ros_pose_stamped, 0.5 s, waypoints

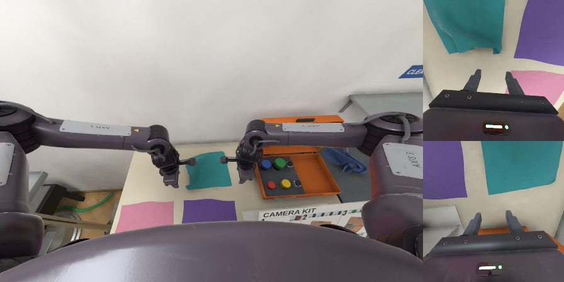R 374 -150 109, 0 0 -100, 100 1 0, 55. L 369 143 109, 0 0 -100, -100 -1 0, 55. Base. Head -3 54. Camera 129 -4 735, 58 -3 -81, -5 -100 0
right_pose: {position: {x: 0.3738, y: -0.1495, z: 0.1091}, orientation: {x: -0.703, y: -0.711, z: -0.001, w: 0.001}}
right_gripper: {position: 0.0554}
left_pose: {position: {x: 0.3692, y: 0.1429, z: 0.1089}, orientation: {x: -0.712, y: 0.702, z: 0.001, w: 0.000}}
left_gripper: {position: 0.0555}
base: {forward: 0.0000, left: 0.0000, turn_left: 0.000}
head: {pan: -0.050, tilt: 0.949}

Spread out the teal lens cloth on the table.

right_pose: {position: {x: 0.5218, y: -0.0849, z: 0.0550}, orientation: {x: -0.680, y: -0.734, z: 0.003, w: -0.002}}
right_gripper: {position: 0.0504}
left_pose: {position: {x: 0.4853, y: 0.1122, z: 0.0494}, orientation: {x: -0.781, y: 0.625, z: -0.002, w: 0.000}}
left_gripper: {position: 0.0445}
base: {forward: 0.0001, left: 0.0000, turn_left: 0.000}
head: {pan: -0.048, tilt: 0.949}
